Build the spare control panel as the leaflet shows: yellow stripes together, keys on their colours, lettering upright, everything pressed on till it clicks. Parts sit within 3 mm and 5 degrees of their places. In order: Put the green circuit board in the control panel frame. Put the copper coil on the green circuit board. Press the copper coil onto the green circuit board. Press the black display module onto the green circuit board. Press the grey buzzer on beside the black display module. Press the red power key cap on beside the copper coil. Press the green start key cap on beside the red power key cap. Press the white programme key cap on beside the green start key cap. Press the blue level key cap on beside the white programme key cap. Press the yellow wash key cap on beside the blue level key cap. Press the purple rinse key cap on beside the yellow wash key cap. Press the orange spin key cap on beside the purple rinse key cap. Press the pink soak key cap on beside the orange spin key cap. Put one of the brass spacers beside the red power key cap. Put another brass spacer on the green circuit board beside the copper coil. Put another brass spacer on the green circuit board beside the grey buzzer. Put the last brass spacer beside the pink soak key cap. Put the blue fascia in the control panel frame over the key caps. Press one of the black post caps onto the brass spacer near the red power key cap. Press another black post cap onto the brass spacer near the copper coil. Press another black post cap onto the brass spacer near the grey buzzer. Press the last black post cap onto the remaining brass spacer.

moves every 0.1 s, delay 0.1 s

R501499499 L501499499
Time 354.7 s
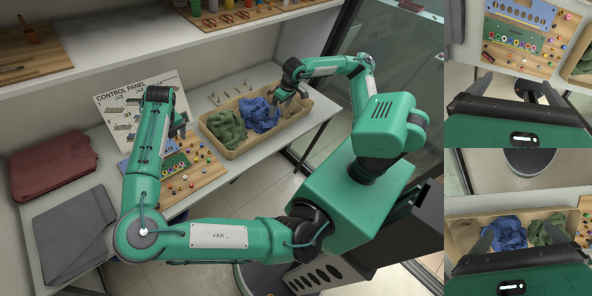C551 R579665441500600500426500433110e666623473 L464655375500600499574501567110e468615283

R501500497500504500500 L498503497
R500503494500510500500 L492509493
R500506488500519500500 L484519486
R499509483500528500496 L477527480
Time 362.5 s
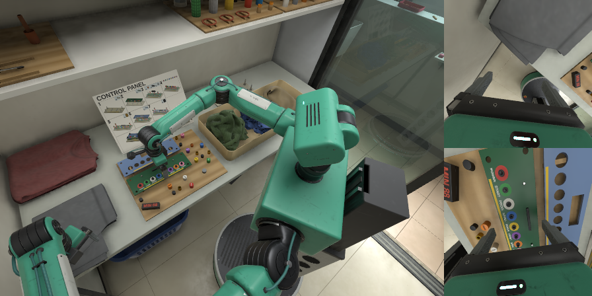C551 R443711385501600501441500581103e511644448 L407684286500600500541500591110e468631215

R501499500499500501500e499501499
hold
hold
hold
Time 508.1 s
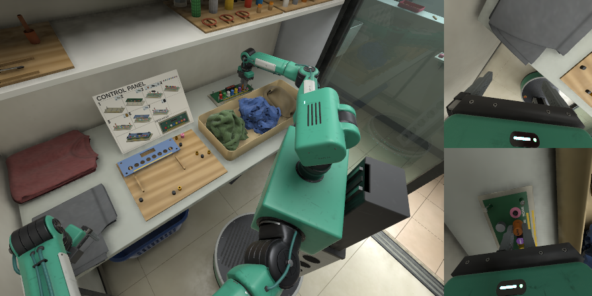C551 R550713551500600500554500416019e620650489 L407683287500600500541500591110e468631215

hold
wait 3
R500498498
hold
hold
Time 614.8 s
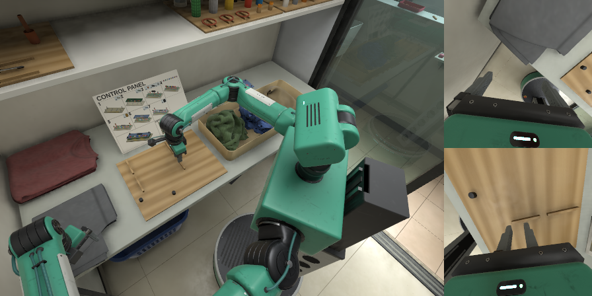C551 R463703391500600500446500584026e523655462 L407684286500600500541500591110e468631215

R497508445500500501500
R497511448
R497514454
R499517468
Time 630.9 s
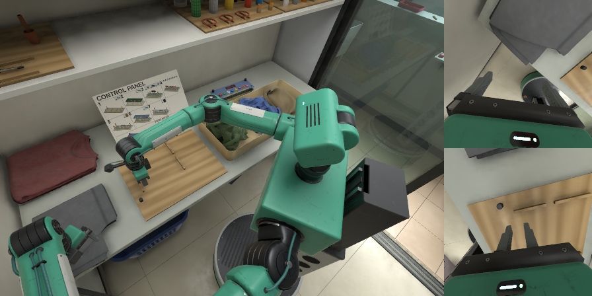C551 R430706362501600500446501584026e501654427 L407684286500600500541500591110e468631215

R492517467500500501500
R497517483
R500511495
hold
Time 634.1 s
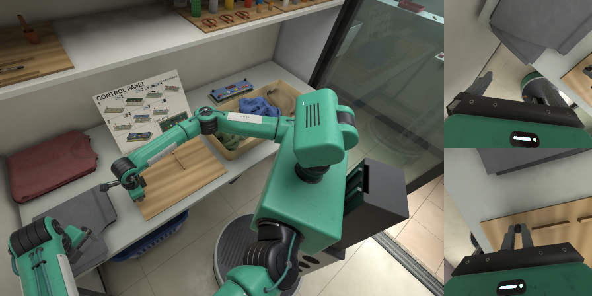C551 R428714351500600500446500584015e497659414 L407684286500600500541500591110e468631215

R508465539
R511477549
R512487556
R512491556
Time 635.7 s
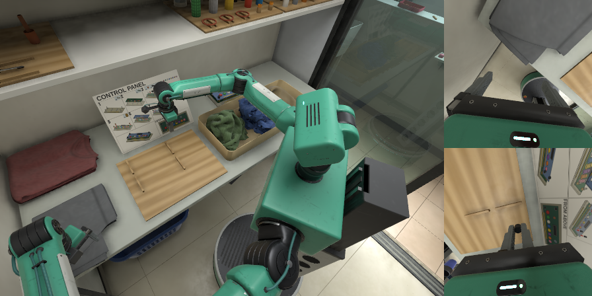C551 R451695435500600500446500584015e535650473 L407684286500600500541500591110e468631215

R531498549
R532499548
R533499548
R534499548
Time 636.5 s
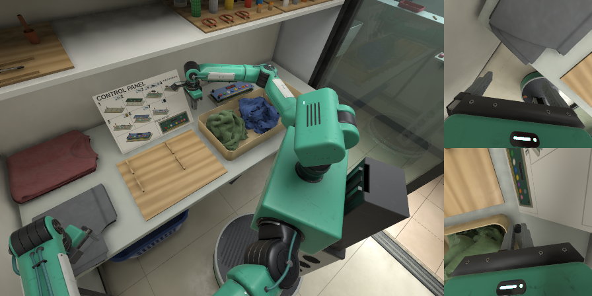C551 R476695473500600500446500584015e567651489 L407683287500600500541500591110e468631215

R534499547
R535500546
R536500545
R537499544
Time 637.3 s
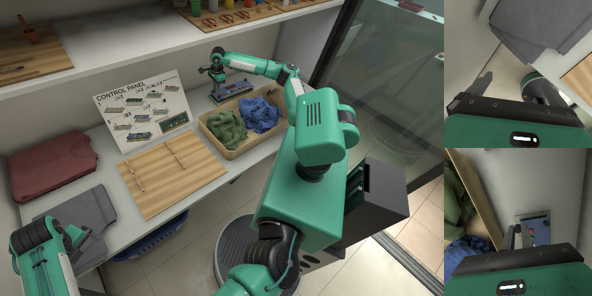C551 R507695513500600500446500584015e596650492 L407683287500600500541500591110e468631215

R544499536e527499497
R545498535
R547499534
R548499532
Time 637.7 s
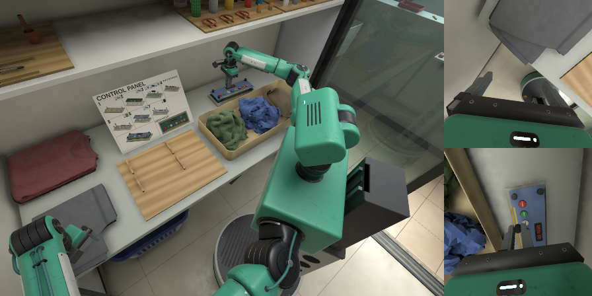C551 R523695527500600500446500584015e609650491 L407683287500600500541500591110e468631215

R549499531
R549498530
R549499530
R548500529
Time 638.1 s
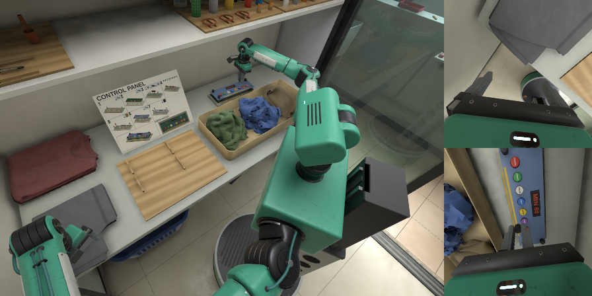C551 R545695542500600500446500584015e620650489 L407683287500600500541500591110e468631215

R545506527
R540513524
R527518516
R513519507
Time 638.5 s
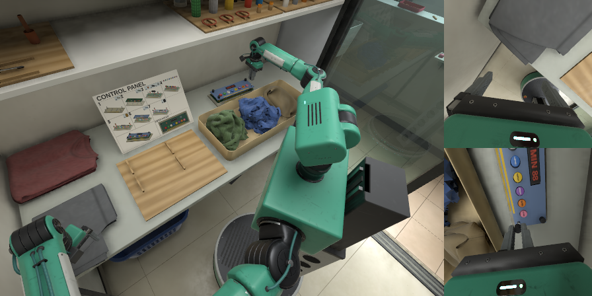C551 R563699554500600500446500584015e627650487 L407683287500600500541500591110e468631215

R504512501
hold
hold
hold
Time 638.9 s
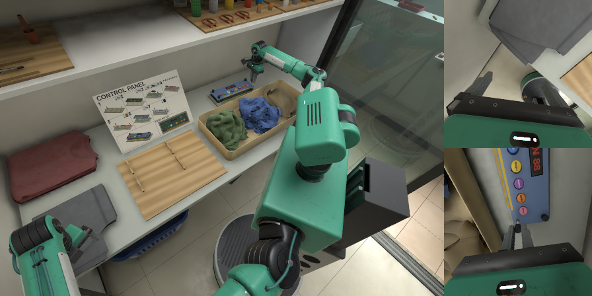C551 R565703555500600500446500584015e628650486 L407683287500600500541500591110e468631215

hold
hold
R500499498
R499499497
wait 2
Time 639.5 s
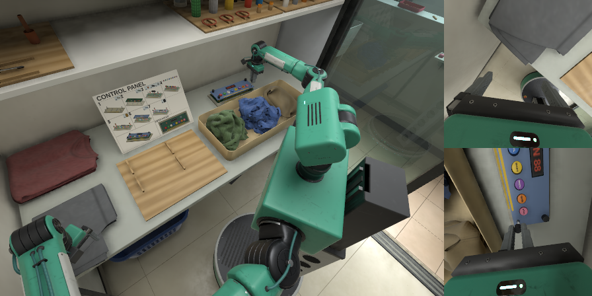C551 R564703554500600500446500584015e628650486 L407683287500600500541500591110e468631215

hold
R501503500
R501508501
R501510500
R500509499
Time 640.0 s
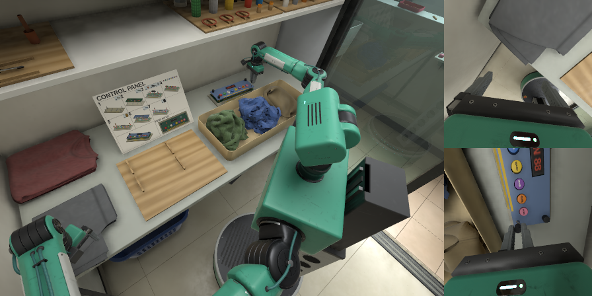C551 R564705555500600500446500584015e628650486 L407683287500600500541500591110e468631215

R501507499
R500505499
R500506499
R500508499
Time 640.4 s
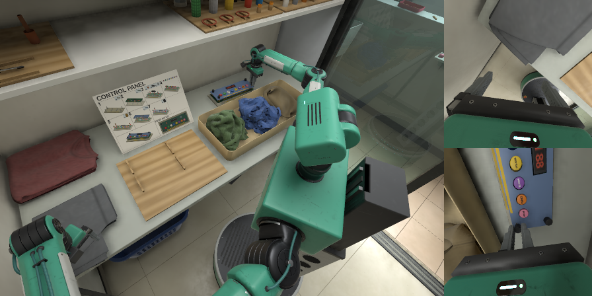C551 R565709555500600500446500584015e628651486 L407683287500600500541500591110e468631215

R501508499
R501506499
R501506499
R501507499
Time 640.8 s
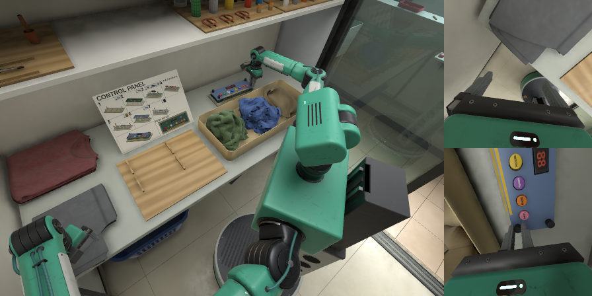C551 R564711555500600500446500584015e628651486 L407683287500600500541500591110e468630215

R501508499
hold
R501505499
R501502499
R501499499
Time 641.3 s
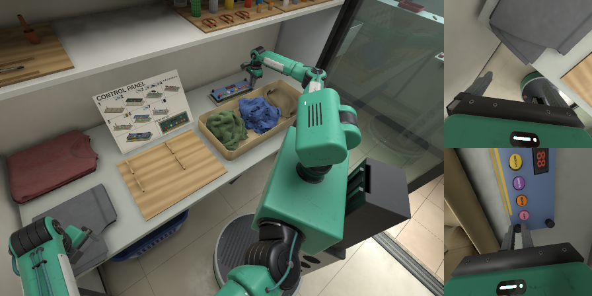C551 R564711555500600501446499584015e628651486 L407684286500600500541500591110e468631215

R500497499
R500496499
hold
hold
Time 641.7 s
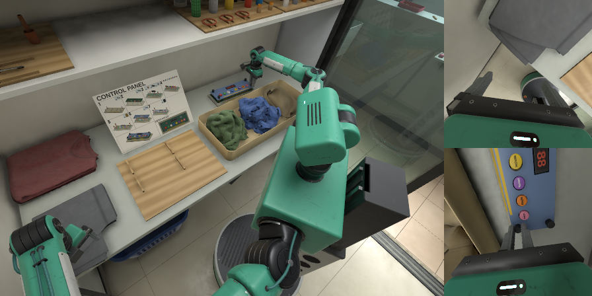C551 R564711555500600500446500584015e628651486 L407683287500600500541500591110e468631215

R500498499
R500500499500500500511
hold
R501500499
hold
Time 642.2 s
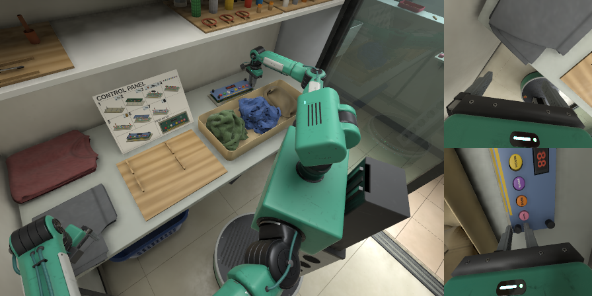C551 R564711555500600500446500584026e628651487 L407683287500600500541500591110e468631215

R501497499
R501488499
R501477499500500500507
R502464500
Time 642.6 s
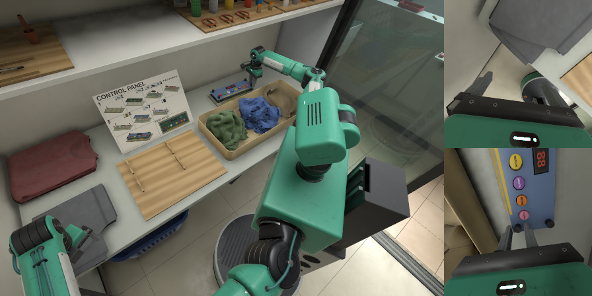C551 R564710555500600500446500584026e628651487 L407683287500600500541500591110e468631215

R504455503500500500540
R512454511501500500540
R521461520500500500540
R529473527500500500537
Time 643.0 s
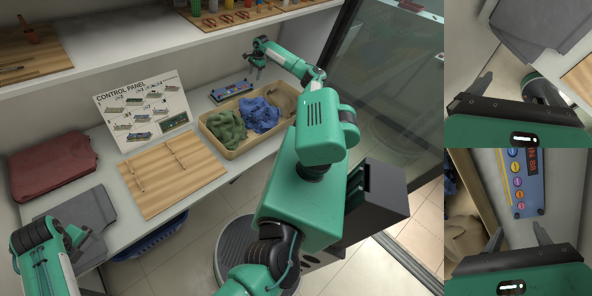C551 R567694557500600500446500584073e627650487 L407683287500600500541500591110e468631215

R531484529
R526492524
R518495517
R510497508
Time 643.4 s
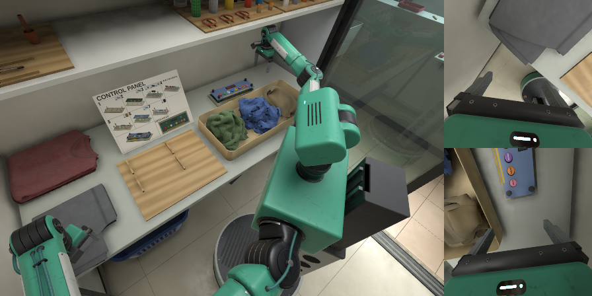C551 R578686568499600499446500584110e622649488 L407683287500600500541500591110e468631215

hold
hold
hold
hold
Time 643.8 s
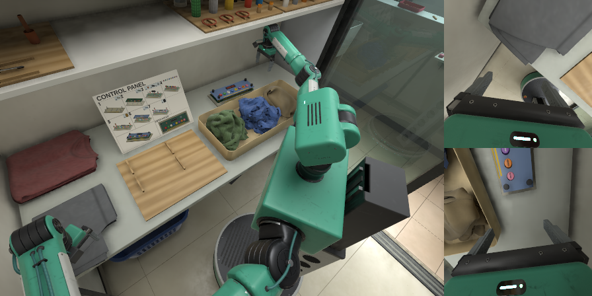C551 R580685571500600500446500584110e621649489 L407683287500600500541500591110e468631215

hold
hold
hold
hold
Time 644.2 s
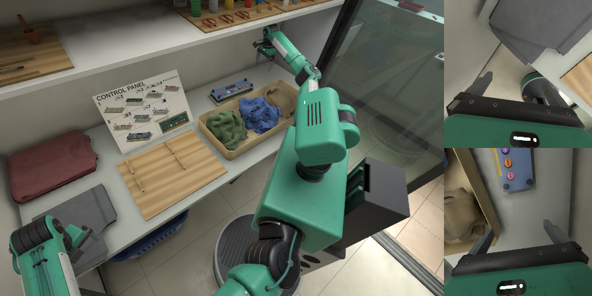C551 R580686571500600500446500584110e621649489 L407683287500600500541500591110e468631215

hold
hold
hold
hold
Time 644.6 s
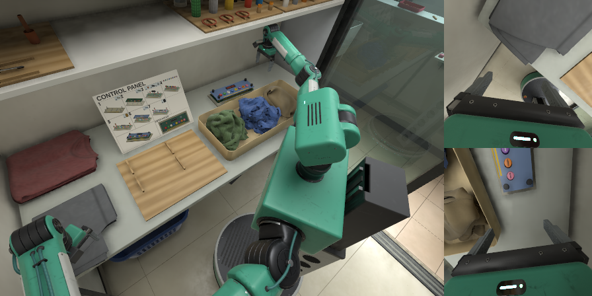C551 R580686571500600500446500584110e621649489 L407683287500600500541500591110e468631215

done
